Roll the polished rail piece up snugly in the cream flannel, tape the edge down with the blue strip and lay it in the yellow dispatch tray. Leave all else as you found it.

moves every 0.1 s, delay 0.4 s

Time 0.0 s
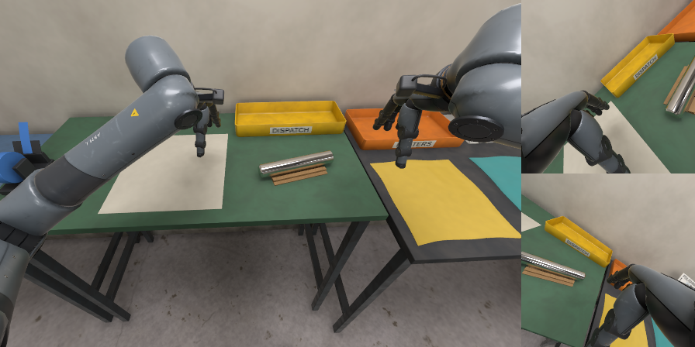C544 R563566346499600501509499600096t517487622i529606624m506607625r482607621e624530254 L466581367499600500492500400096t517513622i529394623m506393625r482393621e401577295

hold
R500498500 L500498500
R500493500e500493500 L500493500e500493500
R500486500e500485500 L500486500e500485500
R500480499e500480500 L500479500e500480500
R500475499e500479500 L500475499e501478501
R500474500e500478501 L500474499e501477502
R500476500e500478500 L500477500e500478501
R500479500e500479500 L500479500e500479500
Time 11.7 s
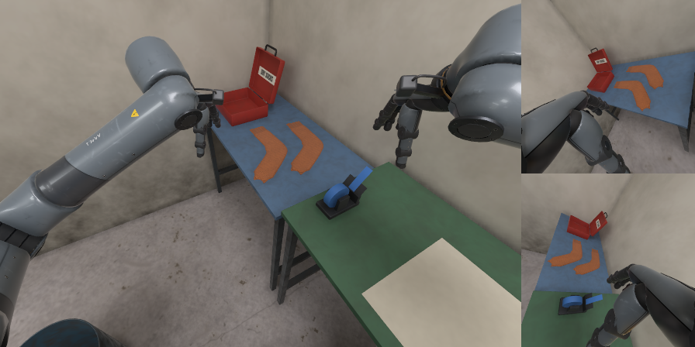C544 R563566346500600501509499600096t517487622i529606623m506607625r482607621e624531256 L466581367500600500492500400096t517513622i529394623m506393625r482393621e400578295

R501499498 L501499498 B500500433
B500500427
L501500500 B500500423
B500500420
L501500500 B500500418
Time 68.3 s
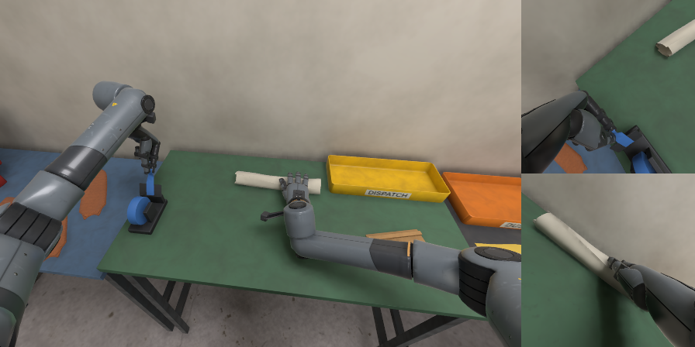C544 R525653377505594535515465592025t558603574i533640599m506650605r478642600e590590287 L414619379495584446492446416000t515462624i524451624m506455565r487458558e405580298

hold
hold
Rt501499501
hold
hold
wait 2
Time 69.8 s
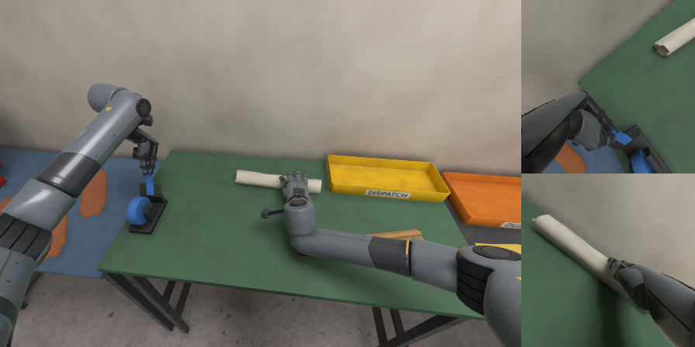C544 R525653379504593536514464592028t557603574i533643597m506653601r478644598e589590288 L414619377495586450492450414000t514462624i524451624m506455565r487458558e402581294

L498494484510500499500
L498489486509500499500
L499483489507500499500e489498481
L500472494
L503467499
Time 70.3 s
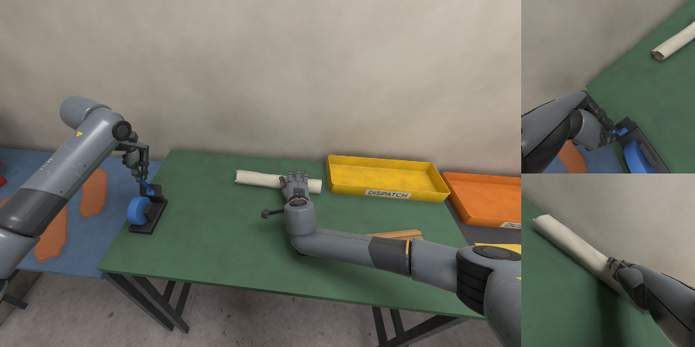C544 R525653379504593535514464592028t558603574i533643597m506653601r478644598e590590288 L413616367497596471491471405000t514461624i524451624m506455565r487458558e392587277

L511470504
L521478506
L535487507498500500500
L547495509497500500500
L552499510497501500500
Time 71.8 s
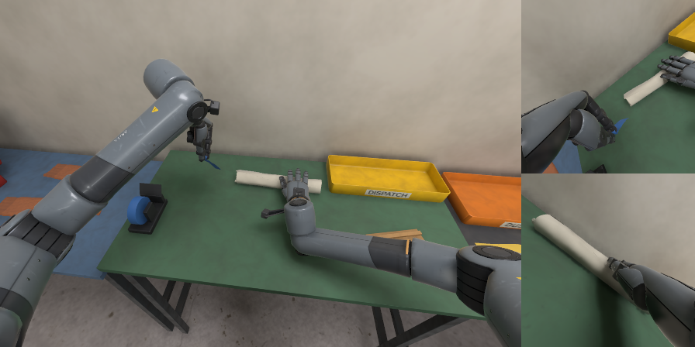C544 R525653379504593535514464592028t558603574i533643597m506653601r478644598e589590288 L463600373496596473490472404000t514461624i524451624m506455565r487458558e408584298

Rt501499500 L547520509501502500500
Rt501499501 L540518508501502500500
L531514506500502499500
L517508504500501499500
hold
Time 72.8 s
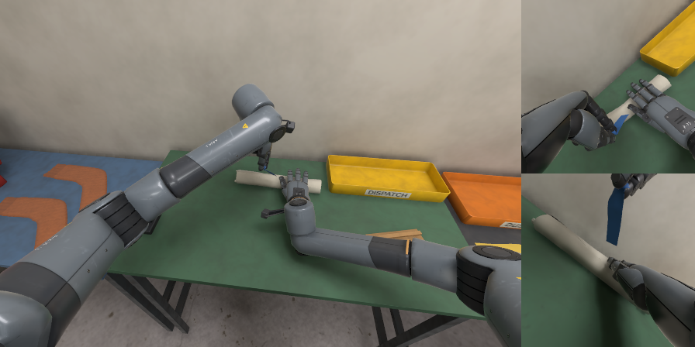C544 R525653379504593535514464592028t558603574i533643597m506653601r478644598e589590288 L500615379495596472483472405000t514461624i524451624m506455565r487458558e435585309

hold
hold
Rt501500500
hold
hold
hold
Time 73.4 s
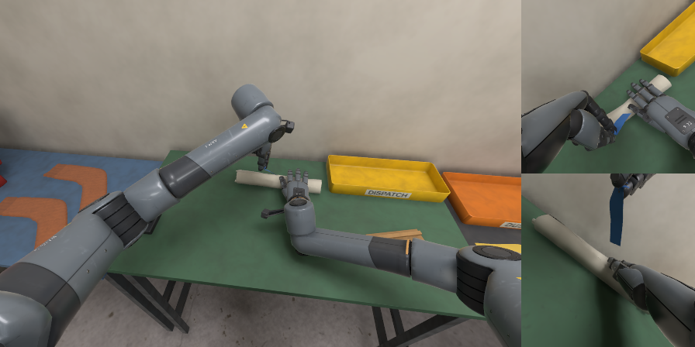C544 R525653379504593535514464592028t558603574i533643597m506653601r478644598e589590288 L500615379495596473483472405000t514461624i524451624m506455565r487458558e435585309

Rt502499500
hold
Rt501499500
hold
hold
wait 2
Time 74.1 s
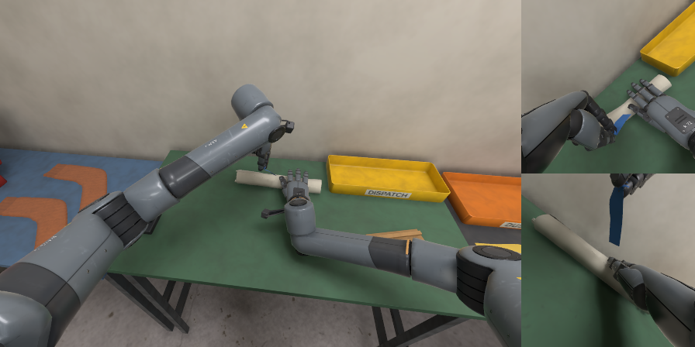C544 R525653379504593535515464592028t558603574i533643597m506653601r478644598e589590288 L500615379495596473483472405000t514461624i524451624m506455565r487458558e435585309

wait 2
Rt500499501
hold
Rt499500501
Rt496501501
Rt495502500 L501502500500498501500
L501504500499494502500
L501506500498490504500
L502508499498487506500
L502508498498486507500
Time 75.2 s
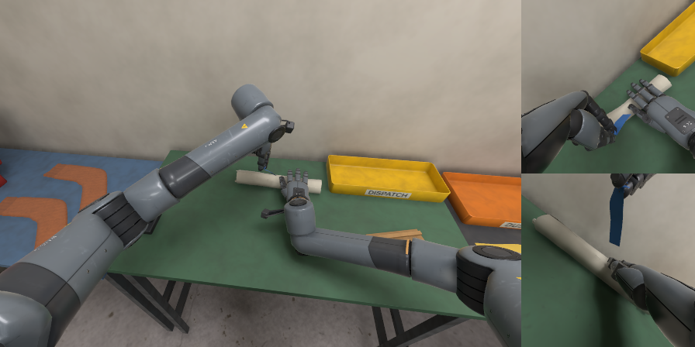C544 R525653379504593535514464592028t557603574i533643597m506653601r478644598e589590288 L500615379495596473483472405000t514461624i524451624m506455565r487458558e435585309

L502509498497485507500
L502509499497485507500
L502509499497485506500
L502508499498485506500
L502509498498485507500
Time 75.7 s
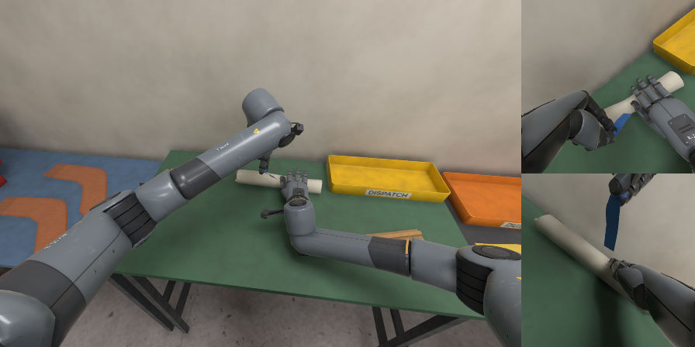C544 R525653379504593535514464592027t554604574i533643597m506653601r478644598e589590288 L500618378493595469504469405000t513461624i524452624m506455565r487458558e440585309

L502510499498487506500
L501510500498488505500
L501512502498491504500
L501517505499495503500e508494502
L501516507500498501500e505493504
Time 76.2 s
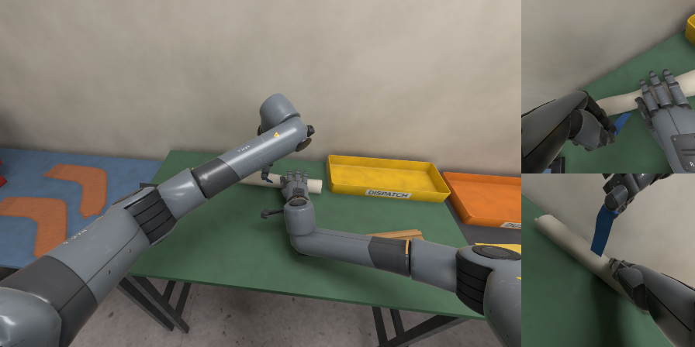C544 R525653379504593535514464592027t554604574i533643597m506653601r478644598e589590288 L501622377492592462534467412000t514461624i524452624m506455565r487458558e449583311

L501509510500499500500e504490504
L502502512501500499500
L503496515504500499500
L504495518507500499500
L504497519509500498500
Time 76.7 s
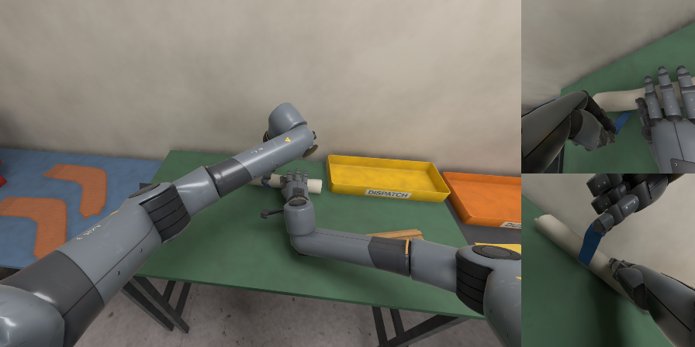C544 R525653379504593535514464592027t554604574i533643597m506653601r478644598e589590288 L501629378492591459548467419000t514461624i524452624m506455565r487458558e455581311

L503499515507500498500
L502500508504500499500
L501500503
hold
hold
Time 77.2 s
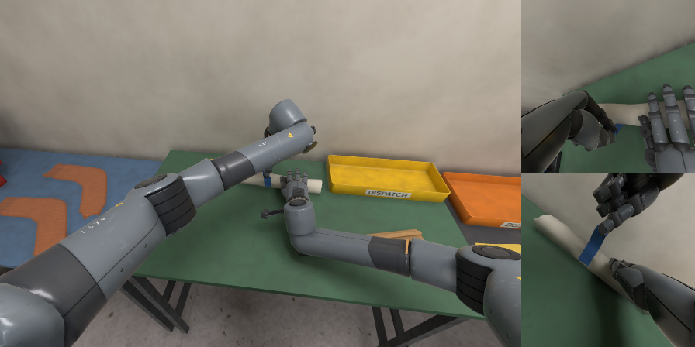C544 R525653379504593535514464592027t554604574i533643597m506653601r478644598e589590288 L503628386493594467548474416000t514461624i524452624m506455565r487458558e458577313

L502502508504500499500
L503505516509500498500
L504510516511500498500
L503514513511500498500
L501514508511500498500
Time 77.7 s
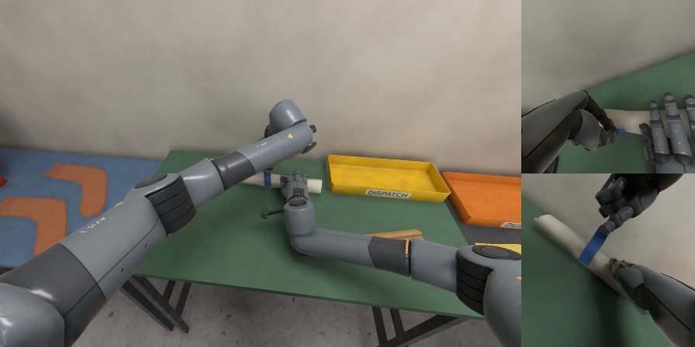C544 R525653379504593535514464592027t554604574i533643597m506653601r478644598e589590288 L503628388494595470548476415000t514461624i524452624m506455565r487458558e458577313

L500514503510500498500
L500509500
hold
L500501501
Rt499500501
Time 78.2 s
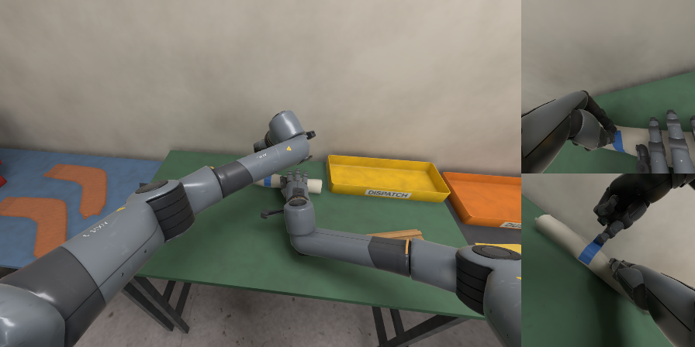C544 R525653379504593535514464592027t554604574i533643597m506653601r478644598e589590288 L505633395497599488547491412000t513461624i524452624m506455565r487458558e456580311

hold
hold
hold
Rt497501500 L500502502
hold
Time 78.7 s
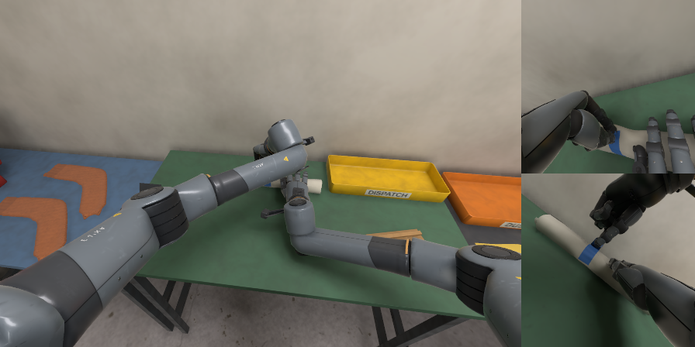C544 R525653379504593535514464592027t554604574i533643597m506653601r478644598e589590288 L505635396498600493547495412000t513461624i524452624m506455565r487458558e454583311

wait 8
Rt498501500
hold
Rt499500499
Rt500499499
Rt501499500
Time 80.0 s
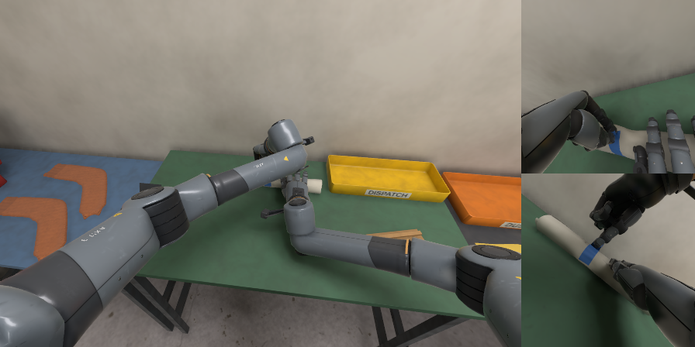C544 R525653379504593535514464592027t553605574i533643597m506653601r478644598e589590288 L505635396498600493547494412000t513461624i524452624m506455565r487458558e455583311

hold
Rt499500501
hold
hold
Rt497501500
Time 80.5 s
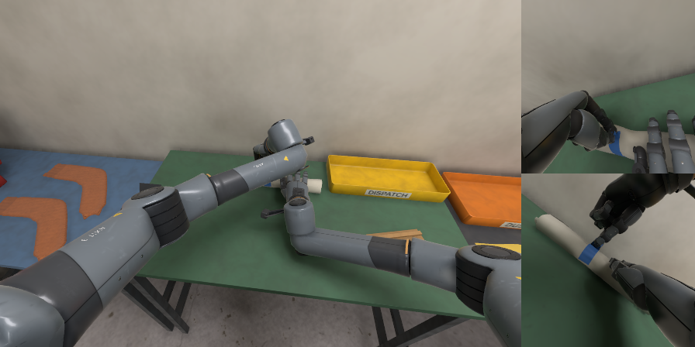C544 R525653379504594535514465592027t554604573i533643597m506653601r478644598e589590288 L504635396498600493547494412000t513461624i524452624m506455565r487458558e455583311

L500503501
L500505501
L500505500
Rt498500500
L499500502t504495499i500502499m500501503r500501502
L498499503t504502499i501492501m500500506r500501505
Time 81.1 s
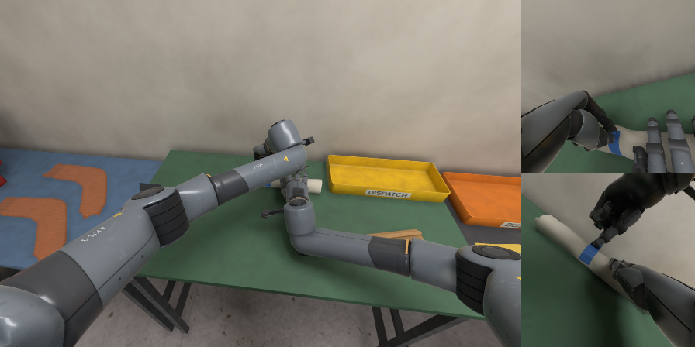C544 R525653379504594535514465592027t554604574i533643597m506653601r478644598e589590288 L505636396498600493547494412000t513461624i524452624m506455565r487458558e455583311

Rt497501501 L498499503t504506500i501486502m500500506r500500507
Rt498501501 L498500502t504497500i500495501m500500506r500500506
Rt500500501 L498501502t503502500i501489500m500501505r500501504
Rt498501500 L498502502t501500500
L498502503t501508500i502485499m500500502
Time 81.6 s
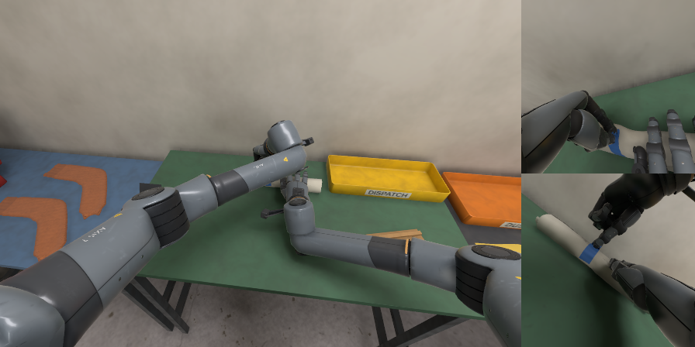C544 R525653379504594535514465593027t554604573i533643597m506653601r478644598e589590288 L504636396498600493547494412000t513463624i524452624m506456569r487459561e455583310

L498501504t500503500i501490500
Rt499500500 L498501504t499507500i501486500
L498501504t499505500i501489500
L499501504t500510500i502485500
Rt500499500 L499500504t500506500i501489501
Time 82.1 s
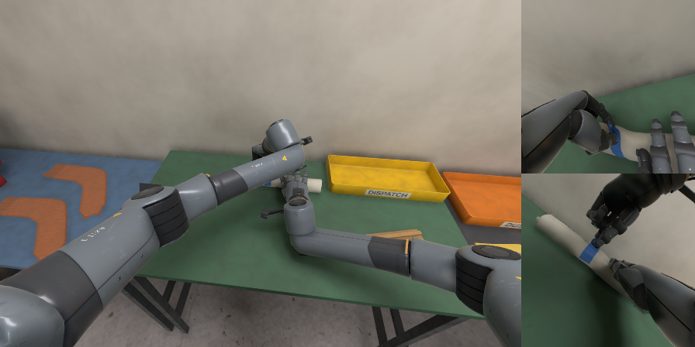C544 R525653379504594535514465593027t553605574i533643597m506653601r478644597e589590288 L503636397498600493547494412002t517467624i525439623m506456575r487460566e454583311

Rt499500500 L498500504t500508500i501487501
L498500503t500506500
Rt500500501 L499501503t500507500i500499501
L499501504t500506500i500503501
Rt499500500 L499502504t500506500i500503501
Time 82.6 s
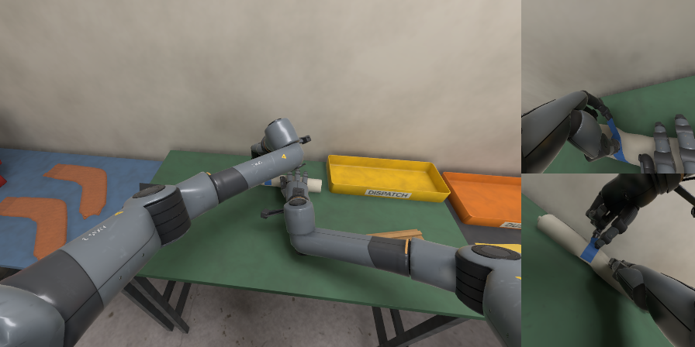C544 R525653379504594535514465593027t554604574i533643596m506653601r478644597e589590288 L503636398498600493547494412019t517476624i526425623m506456575r487460566e455582311

L499502503
hold
L500501501
Rt500500501
hold
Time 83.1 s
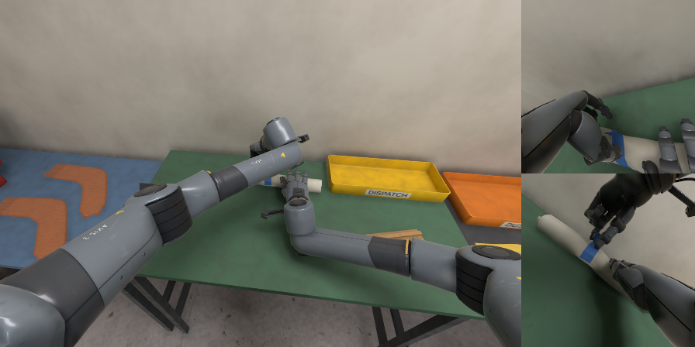C544 R525653378504594535514465593027t554604574i533643596m506653601r478644597e589590288 L502636400498600493547494412030t517485624i527420625m506456575r487460566e456581311

hold
Rt499500500
hold
hold
hold
hold
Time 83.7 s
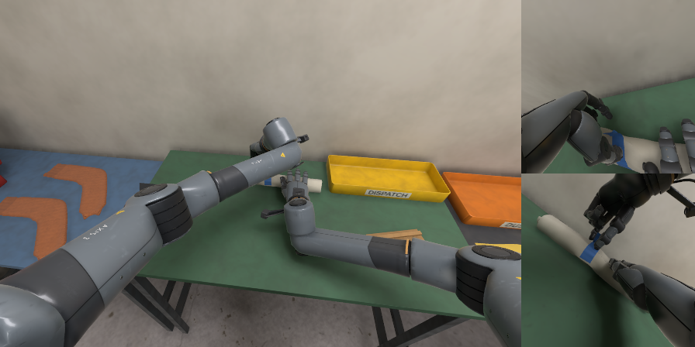C544 R525653378504594535514465592027t554604574i533643597m506653601r478644597e589590288 L501637400498600493547494412032t517487624i527420625m506456575r487460566e456581311

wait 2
L499499506
L499497511500501500500
Rt500501499 L501499513
L503502513
L504505513
Rt499500500 L504508510
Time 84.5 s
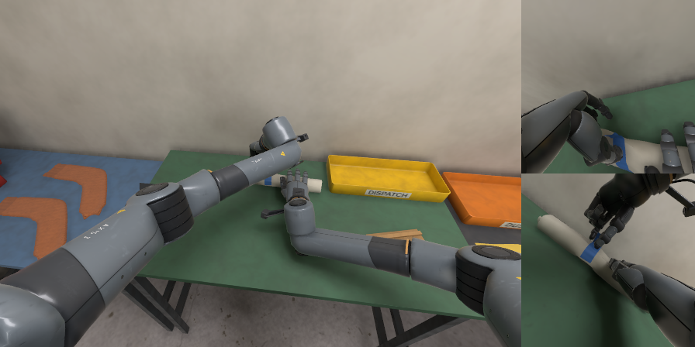C544 R525653378504594535514465593028t554604574i533643597m506653601r478644597e589590288 L501636402498600493547494412032t517487624i527420625m506456575r487460566e457581311

L504513505499501500500e529488495
L501509506500500500500e526486494
Rt499500501 L498500507502499500500e512491498
Rt498500501i500499501r500500499 Le498498502
Rt498500501 L499502501
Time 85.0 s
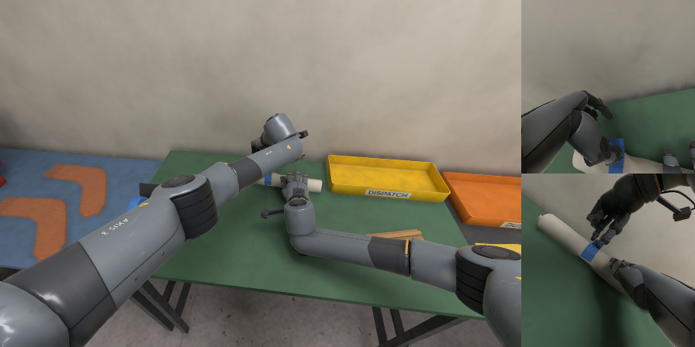C544 R525654378505594535514465593027t554605573i533643596m506653601r478644597e589590288 L503639407498600492546493411032t517487624i527420625m506456575r487460566e469575311

Rt496501501
Ri500499500
hold
Rt498500500i500500499r500500501
Rt499500500
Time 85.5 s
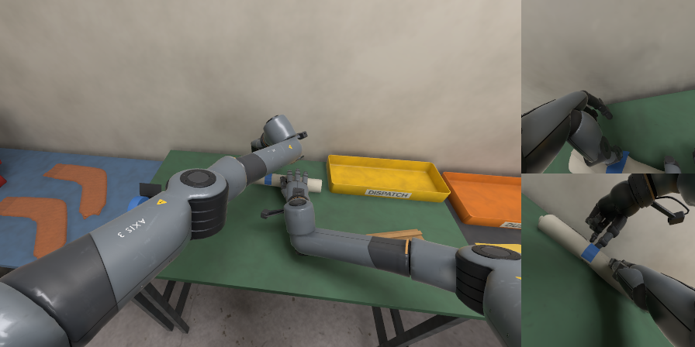C544 R525653378505594535514465593027t553604574i533643597m506653601r478644597e589590288 L502640409498600493546495412032t517487624i527420625m506456575r487460566e475571310

Rt501499500i500501500
Rt501500500i500500501
Ri500500501
Rt500500499 L501498501e494498502
L500493501e488498506
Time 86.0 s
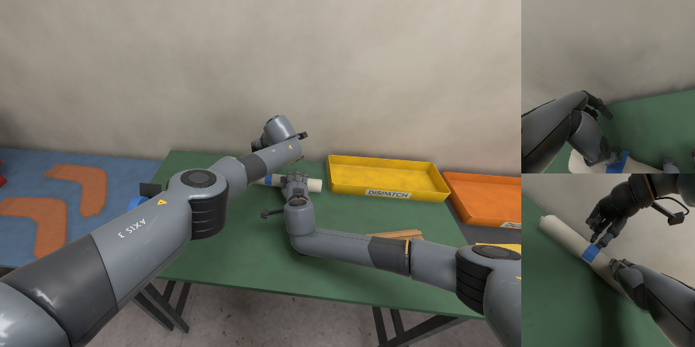C544 R525653378504594535514465593027t552605574i533642596m506653601r478645597e589590288 L502640409498600493546495411032t517487624i527420625m506456575r487460566e475571310

L499485500
L499477497
Rt502500501 L497469493
Rt503499501 L494466488500502500500
R501499500t500500501 L484467485500505499500
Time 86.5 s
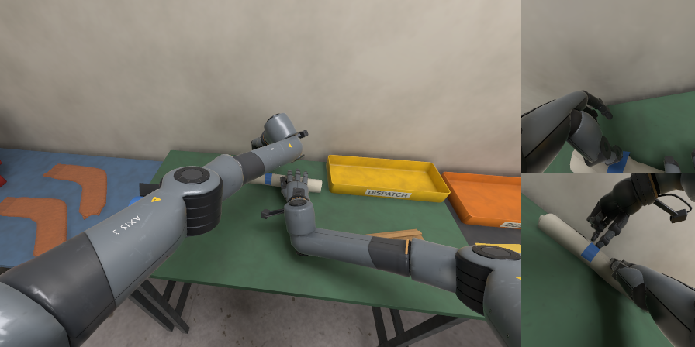C544 R525654378504594535514465593027t554604573i533643596m506653601r478644597e589590288 L502638409498600493546495411032t517487624i527420625m506456575r487460566e472571311

R501492500t498500500 L469473484500510499500
R497485502t498500500 L455479484500514499500e428496496
R489480502t501500500e498492508 L449483484501516499500
R481483503500501500500t503500500e489495511 L447484483501517499500
R471491504500502500500t503499500e477501512 L447485483501517499500
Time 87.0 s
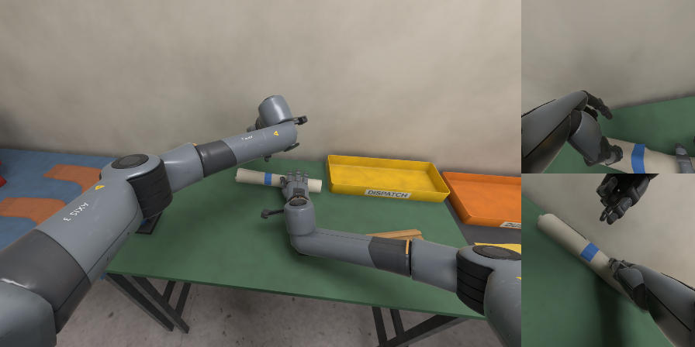C544 R525653378505594534514465593027t555604574i533643597m506653601r478644597e589590288 L497621403498600495542496409032t517487624i527420625m506456575r487460566e449569316

R465497506500502499500t503499500e468505513 L448485484501517499500
R463500506500502499500t501500500e465505512 L448486484500517499500
R467501507500502500500t501500500e467504510 L452487485500516499500
R474503507500502500500t500500499e471503507 L461489488501513499500
R484508509t498501500e477503504 L474492492501509499500
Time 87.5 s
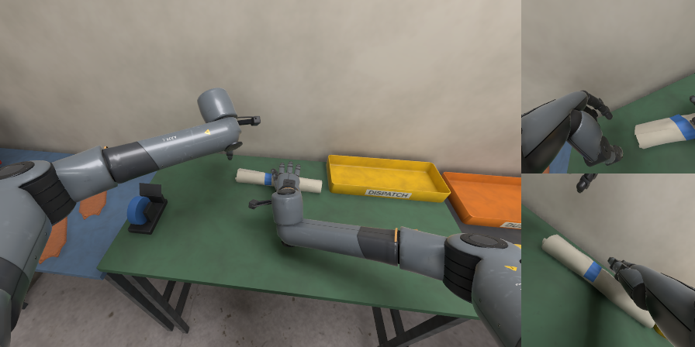C544 R515646380505594534516466593028t558603574i533642597m506653601r478644597e585588292 L471612394499600499513499401032t517487624i527420625m506456575r487460566e412566308

R494512511t499500500e483503502
R500513511e489502500 L499500500
R502512509e492502500
R501508506
hold
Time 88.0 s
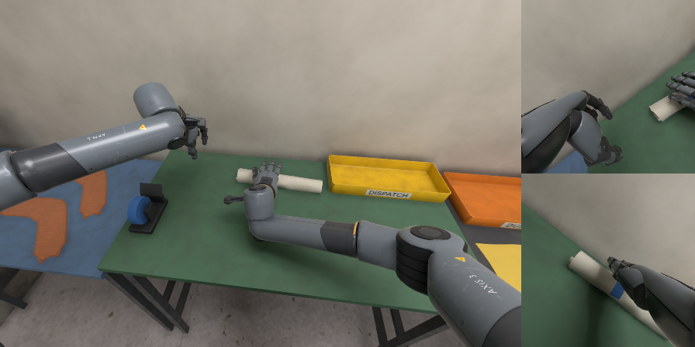C544 R502648384507594533519466592028t558603574i533642597m506653601r478644597e569590296 L451606387500600501490501401032t517487624i527420625m506456575r487460566e392559292

hold
hold
R501501500
L500500500
hold
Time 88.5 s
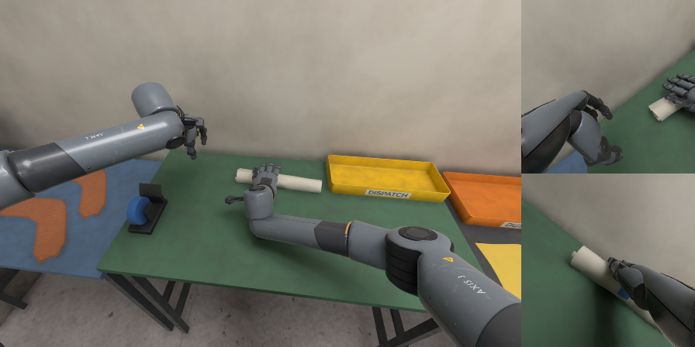C544 R502652387507594533519466592028t558603574i533642597m506653601r478644597e564590296 L451606387500600500490500401032t517487624i527420625m506456575r487460566e391558292

R500501500 L499499499
R500502500
R500502500500500500500 L500500499
hold
hold
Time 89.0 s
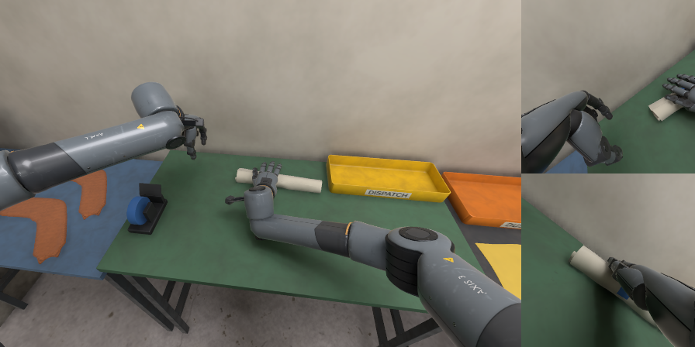C544 R502652387507594533519466592028t558603574i533642597m506653601r478644597e564591296 L451606387500600500490500401032t517487624i527420625m506456575r487460566e391558292

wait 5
R500501500
hold
Rt499500500
R500502500
R500503499t499500500
Rt498501500
R501504501t497501500
R502504506t497501500
R503504510
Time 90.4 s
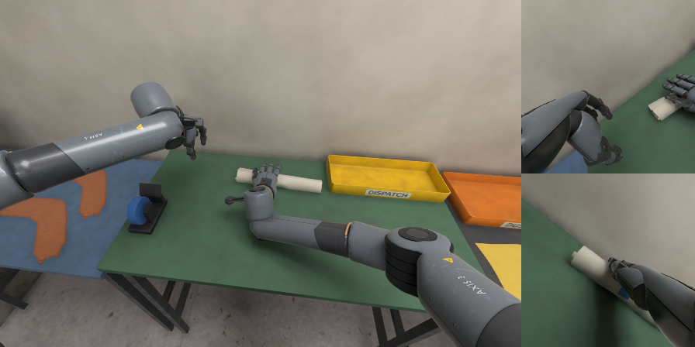C544 R502653387506594534519466592028t557603574i533642597m506653601r478644597e564591296 L451606387500600500490500401032t517487624i527420625m506456575r487460566e391558291

R505504515
R506505518
R505505516
R504505510t496501501
R501505499
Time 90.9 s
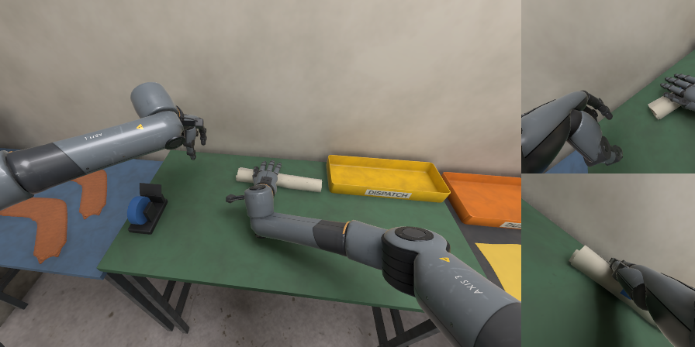C544 R502653390506594534519465592027t554604573i533642597m506653601r478644597e563591297 L451606387500600500490500401032t517487624i527420625m506456575r487460566e391558292

R499505489
R498504480
R497504475t499500500
R497503474t501500500
R496503474
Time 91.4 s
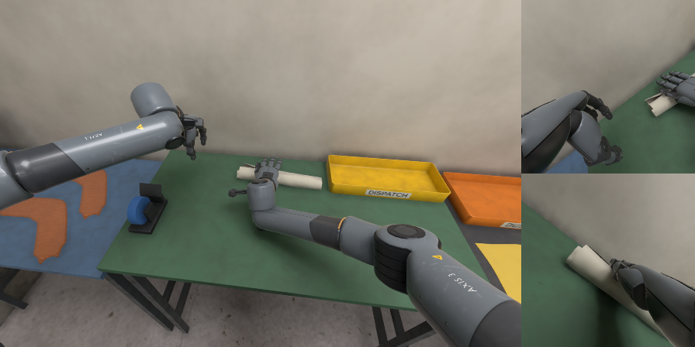C544 R503653395506594534519465592026t552605574i533642597m506653601r478644597e560590297 L451606387500600500490500401032t517487624i527420625m506456575r487460566e391558292

R496503474
R495503474t502499500
R495502474t503498500
R494501475t503498500
R495501478t505499500
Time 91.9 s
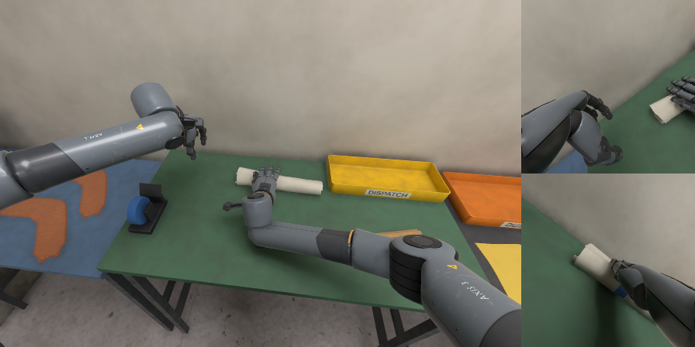C544 R500653381506594535519465592026t551605574i533642597m506653601r478644597e566593294 L451606387500600500490500401032t517487624i527420625m506456575r487460566e391558292

R497502485t502500500i500499501
R500503498t502500500r500498501
R502504511t501500500i500498502
R504504520r500498502
R505504522i500497503m500499501
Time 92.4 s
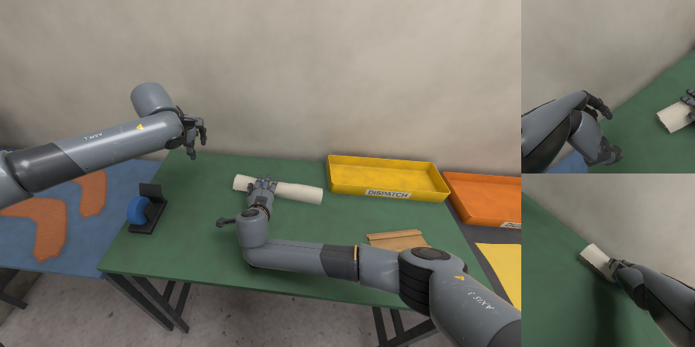C544 R498653369507594535519465592029t557603574i533644595m506653601r478645596e570597290 L451606387500600500490500401032t517487624i527420625m506456575r487460566e391558292

R505504520t501500500
R504504516
R503504509t499500500
Rt498501500i500501499r500501499
Rt496501500i500500501
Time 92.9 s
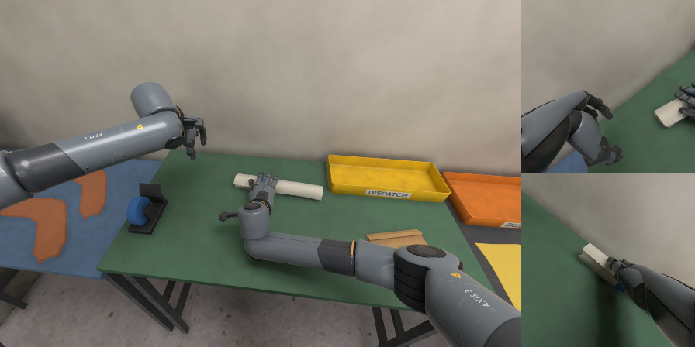C544 R499654376507594534519465592028t559603574i533642596m506653601r478644597e568596291 L451606387500600500490500401032t517487624i527420625m506456575r487460566e391558291

Rt495501501i500500501
Rt498500501i500501500
Rt500499501
Ri500501499
R503502501i500501498
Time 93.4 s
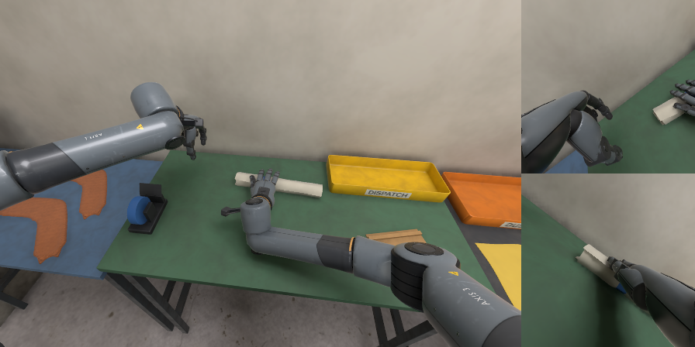C544 R499653379506594535519465592027t558604573i533642597m506653602r478644597e567596292 L451606387500600500490500401032t517487624i527420625m506456575r487460566e391558292

R502497501t499500500i500501498
R502490502t499501500i500501498
R502483502498501500500i500502497
R507475506496500501500i500501498e510488507
R514469511492500501500e514482509
R521466516489500502500t501500500i500501498e515480510
